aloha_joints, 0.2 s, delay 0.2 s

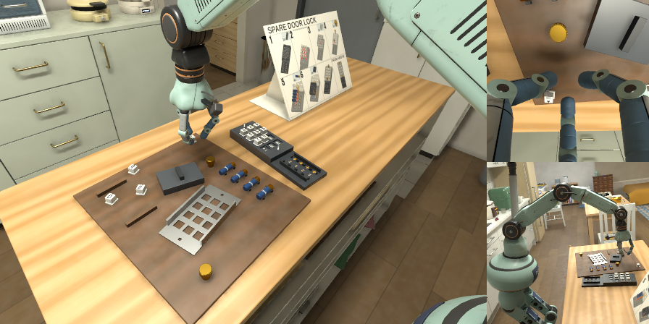R joints 3 46 68 -1 54 -59, 622 -36 87, 5 -2 -100, 55 84 1, 27, tips 0 -22 147, 18 11 146, -19 11 147. Torso joints 262. Base. Camera 148 299 467, 52 -57 -63, -72 -70 4
[0.049, 0.802, 1.191, -0.011, 0.945, -1.031, 0.19, 0.000, -0.022, 0.147, 0.018, 0.011, 0.146, -0.019, 0.011, 0.147, 0.262, 0.000, 0.000, 0.000]

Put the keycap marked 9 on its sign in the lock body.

[-0.114, 0.944, 0.908, -0.056, 1.049, -0.517, 0.19, 0.000, -0.021, 0.147, 0.018, 0.011, 0.146, -0.019, 0.011, 0.147, 0.262, 0.000, 0.000, 0.000]
